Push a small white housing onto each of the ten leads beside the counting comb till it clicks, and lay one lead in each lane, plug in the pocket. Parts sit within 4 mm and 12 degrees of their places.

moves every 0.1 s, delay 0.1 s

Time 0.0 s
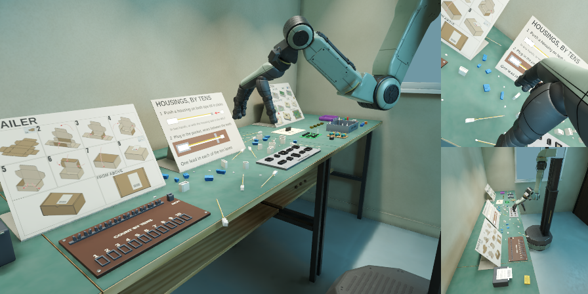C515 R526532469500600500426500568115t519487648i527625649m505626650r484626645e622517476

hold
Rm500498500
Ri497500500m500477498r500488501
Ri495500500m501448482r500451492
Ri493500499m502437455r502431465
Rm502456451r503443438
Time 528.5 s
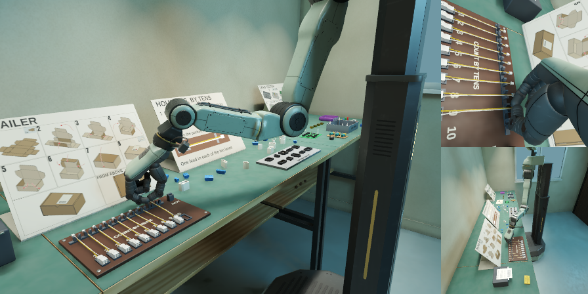C515 R449585433508599512403510477000t519551629i525563631m508552584r487549574e552535470

hold
hold
hold
hold
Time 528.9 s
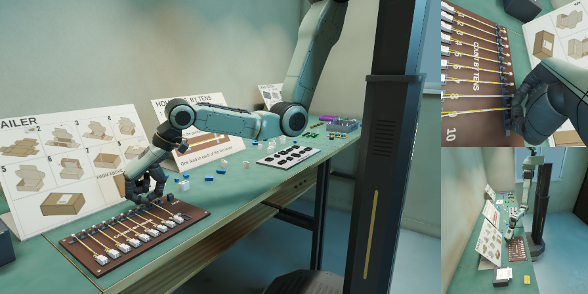C515 R449585433508599512403510477000t519551629i525563631m508552584r487549574e552535470

hold
hold
hold
hold
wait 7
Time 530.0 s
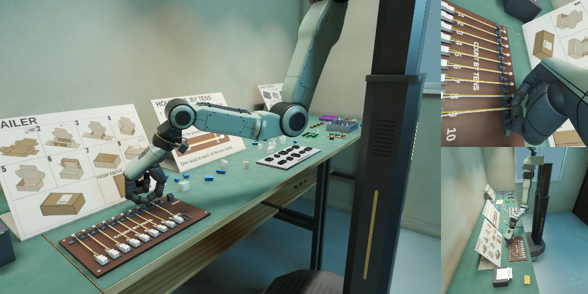C515 R449585433508599512403510477000t519551629i525563631m508552584r487549574e552535470

hold
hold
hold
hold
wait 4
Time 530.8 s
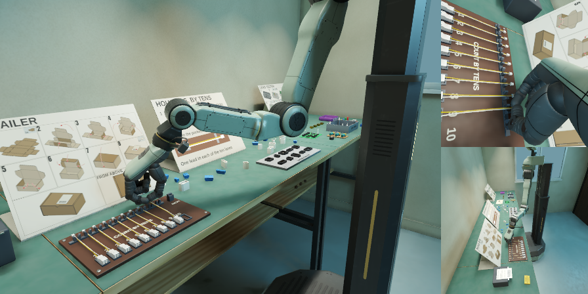C515 R449585433508599512403510477000t519551629i525563631m508552584r487549574e552535470

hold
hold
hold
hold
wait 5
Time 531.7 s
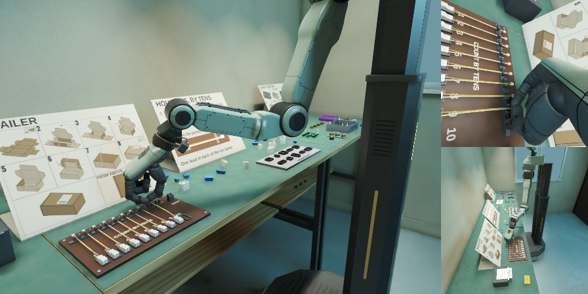C515 R449585433508599512403510477000t519551629i525563631m508552584r487549574e552535470

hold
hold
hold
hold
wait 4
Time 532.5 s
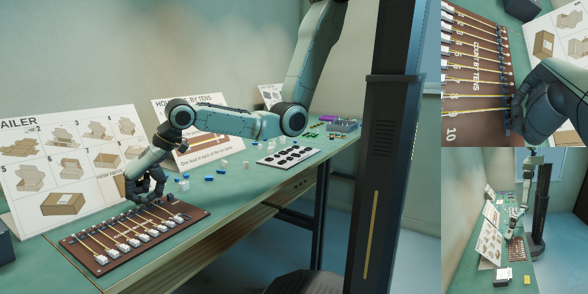C515 R449585433508599512403510477000t519551629i525563631m508552584r487549574e552535470

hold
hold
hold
Ri501494496
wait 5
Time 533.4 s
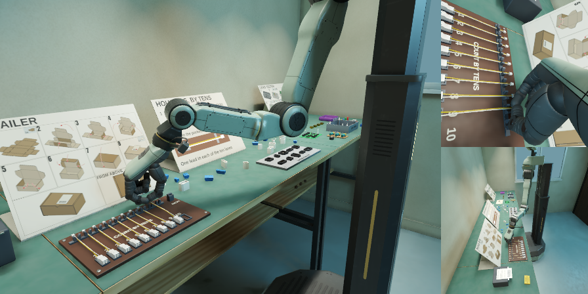C515 R449585433508599512403510477000t519551629i525563631m508552584r487549574e552535470

hold
Rt503503499i501495497
Rt501501500i500498499
Rt500499500i500501500
hold
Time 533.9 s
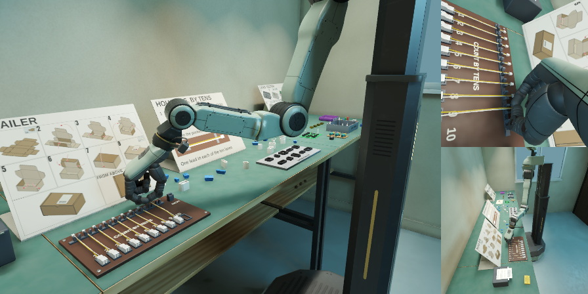C515 R449585433508599512403510477000t519551629i525563631m508552584r487549574e552535470

Rt500498500i500502500
hold
Rt500496500i499503500
Rt501494500i499506500m500500502r500500502
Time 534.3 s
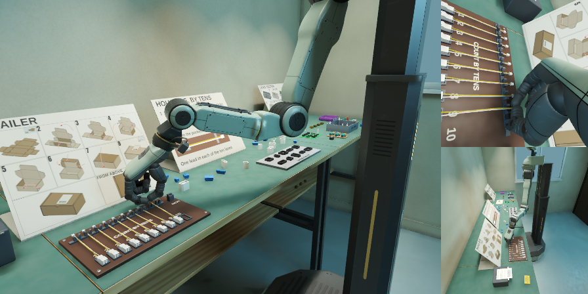C515 R449585433508599512403510477000t519549629i525564631m508552584r487549574e552535470

Rt502493500i499507500m500500503r500499504
Rt503496500r500499504
Rt502498500m499500503
Ri500500499r500500502
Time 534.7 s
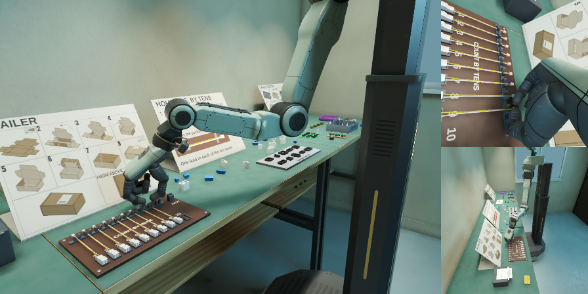C515 R449585433508599512403510477001t521542629i524571631m508552587r487548578e552535470

hold
Rt501500500m500500501
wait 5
R500497500
R500493500
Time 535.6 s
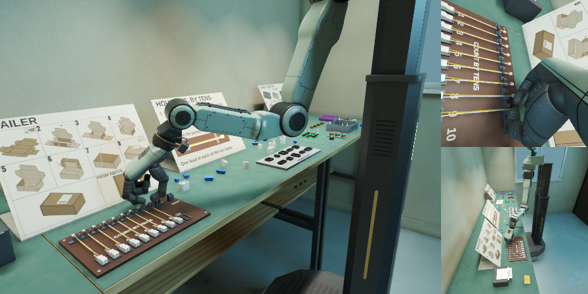C515 R449585433508599512403510477001t522541629i524571630m508552589r487548580e552535470

R500483500
R500472500
R500459500
R502451504500501500500
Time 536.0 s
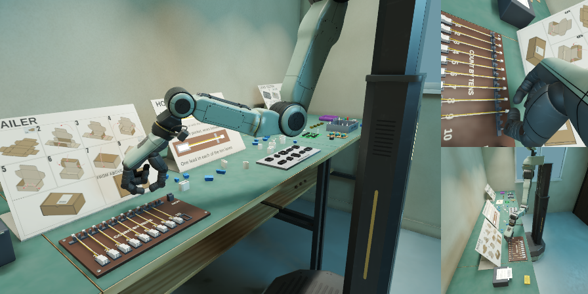C515 R449576433507599512403510477001t522542629i524571630m508552589r487548580e551535470

R510454517501505500500
R519463531501510500500
R527479544501514500500
R531494551502516499500
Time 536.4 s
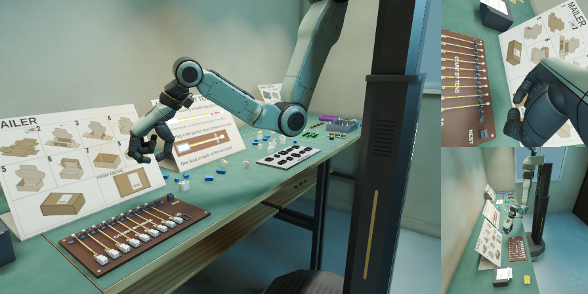C515 R455557442507599511401508487001t522542629i524571630m508552589r487548580e551535471

R533500553503517499500
R532501553503517500500
R532501553503517500500
R533501553503517499500
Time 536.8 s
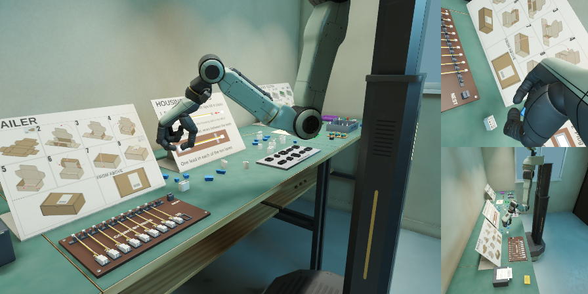C515 R470557465509599511401508513001t522542629i524571630m508552589r487548580e565539478

R532501553503517499500
R532501554503517499500
R532501553503517499500
R532501553503518500500
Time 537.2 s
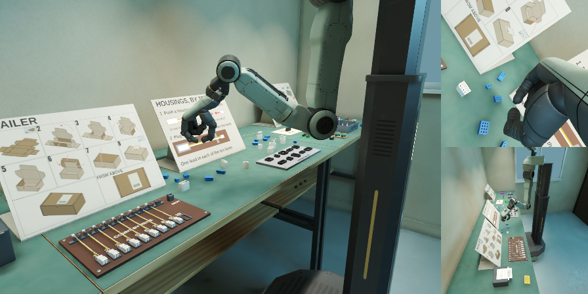C515 R485557488512599511408507538001t522542629i524571630m508552589r487548580e579541482

R532501553503517500500
R533501554503517499500
R533501553503517498500
R532500553503517499500
